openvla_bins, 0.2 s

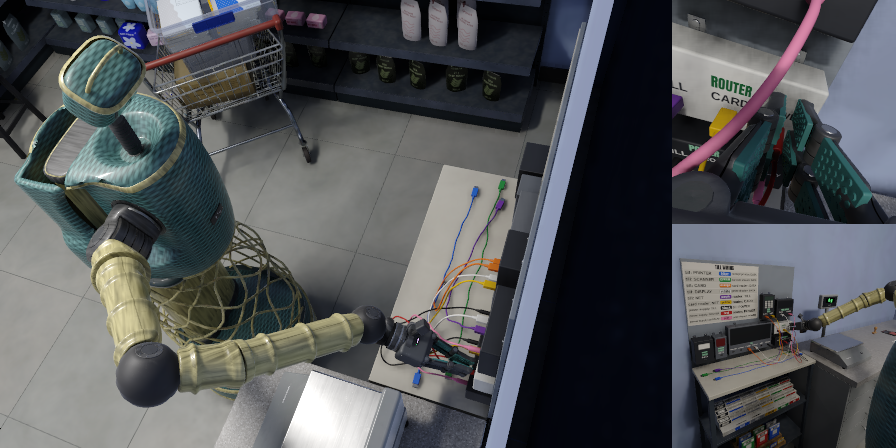R 282 315 1334, 92 39 -2, -36 81 -46, 10. Base. Camera 1503, -15 -54 -83

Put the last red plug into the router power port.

132 129 127 128 128 128 0 128 128 128
